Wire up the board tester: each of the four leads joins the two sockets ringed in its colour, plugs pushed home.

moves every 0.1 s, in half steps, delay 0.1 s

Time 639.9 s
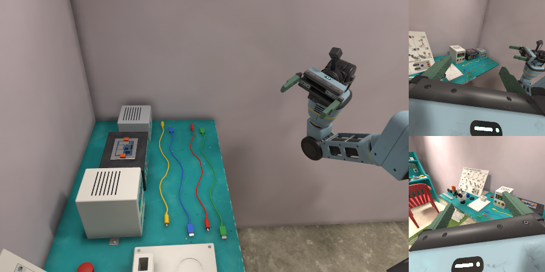C537 R566596412431506428428479566110e612670462 L586587313425507566566501575110e638627214

hold
R500494500 L500494500e506488495
R503480500e508480504 L503478500e514464492
R503464500e513462508 L503462500e520444493
R503452500e512452509 L503452500e520436493
R500448500e506446511 L500448500e518434494
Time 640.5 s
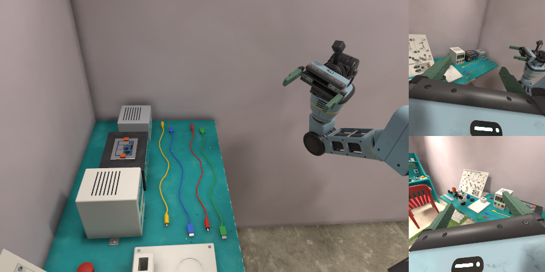C537 R566590413431506427428479566110e614665463 L587581313425507566566501575110e641620213

R498448501e506446511 L499448498e516436495
R498454501e508454507 L499456498e516444495
R499468498e512468499 L499468498e516456495
Re510486497 L497488500e512476496
R497500500 L497500500e506490498
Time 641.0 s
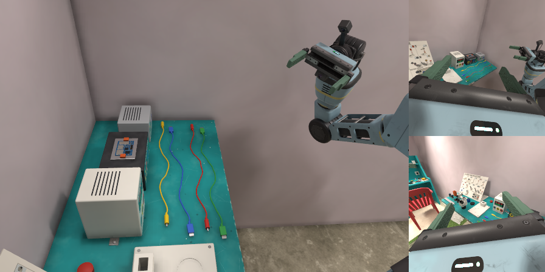C537 R566579412431506427428479566110e616651465 L586569313425507566566501575110e645604212

hold
hold
hold
hold
B505501498
B516502495
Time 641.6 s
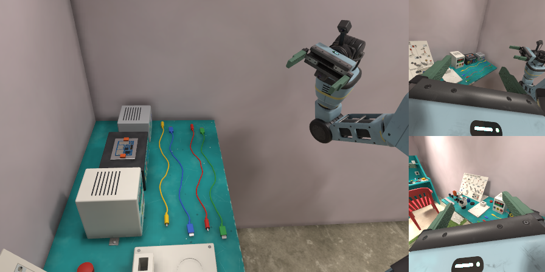C537 R566579412431506427428479566110e616651465 L586570313425507566566501575110e646603211

B529503491
B542504487
B552506483
B557506481
B560506481
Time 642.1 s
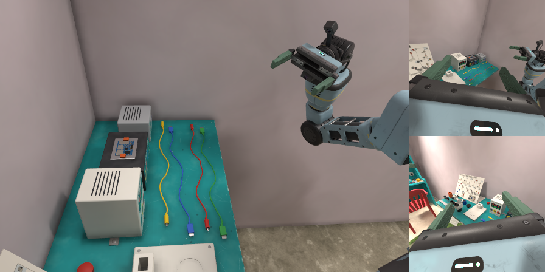C537 R553579410429506430431479569110e605651459 L569569309428507569569501572110e625603205

B561506481
B558506481
B553506483
B544505486
B533504489
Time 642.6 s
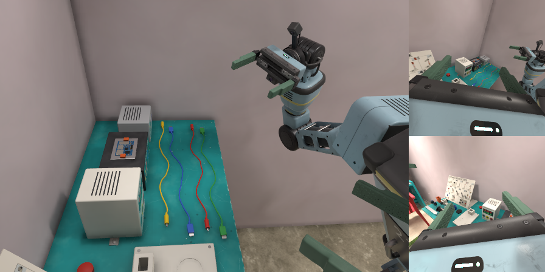C537 R528579405424507436436479574110e584651451 L537570304433507574574501567110e585603196

B521502493
B509501497
hold
R506498501
hold
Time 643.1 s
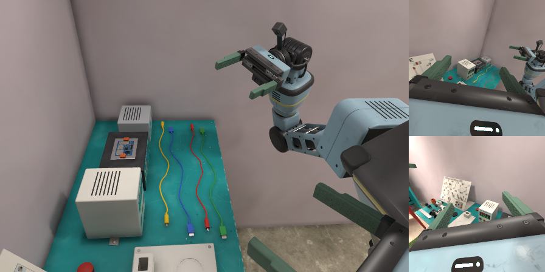C537 R519579404422506437438479575110e577651449 L526570303435507575576501565110e573603194

hold
hold
hold
hold
hold
R498500497
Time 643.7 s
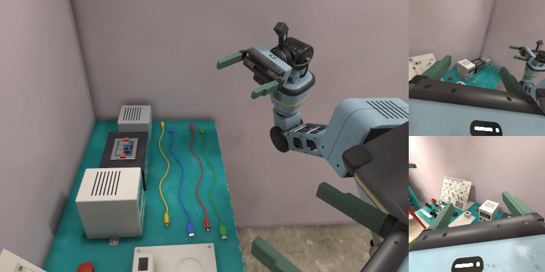C537 R520579404422506437438479575110e577651449 L527569303435507575576501566110e573603194

R497498492502498499500
R495498486502496499500
R493498483503494498500e487490502
R491498477505492496500e481484504
R489496471505492496500e483480507
